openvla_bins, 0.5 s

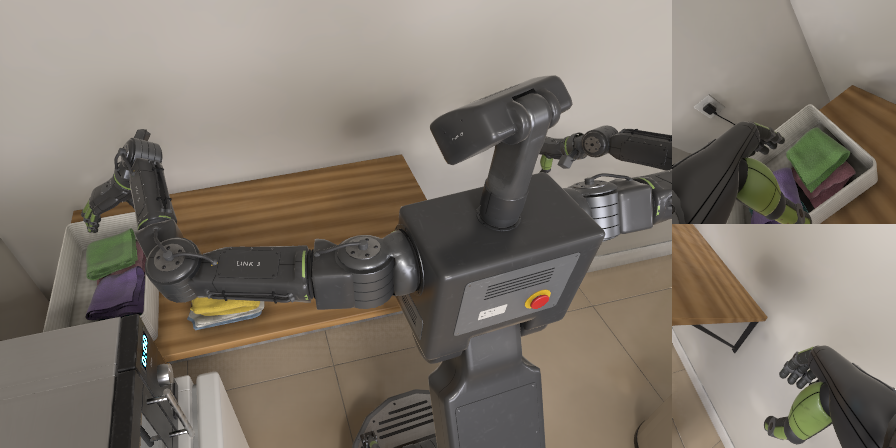R 523 -145 1342, -12 57 81, -65 -66 37, 53, tips 15 13 125, 21 81 125, 4 80 125, -12 81 122, -28 83 110. L -503 -14 1139, -2 65 76, 99 -8 9, 96, tips 15 8 124, 21 -102 125, 4 -102 125, -13 -101 122, -28 -101 104. Base. Camera 1863, -3 -71 -71

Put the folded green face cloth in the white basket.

128 128 128 128 128 128 140 128 128 128 128 128 128 128 128 128 128 128 128 128 128 128 197 113 131 122 147 148 255 128 128 128 128 126 127 128 128 128 128 126 128 128 128 128 128 128 128
